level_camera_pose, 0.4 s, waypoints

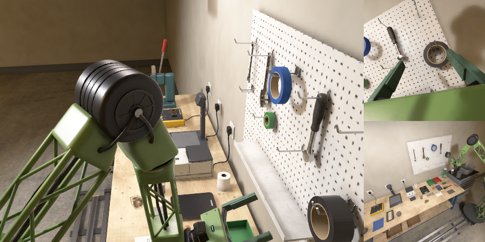R 176 576 614, 88 -47 2, 12 18 -98, 104. Base. Camera 1137, -1 46 89, 100 2 0
R544644404588453502512518402104 B500500500

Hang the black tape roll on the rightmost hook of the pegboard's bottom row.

R544644403588453502511518402104
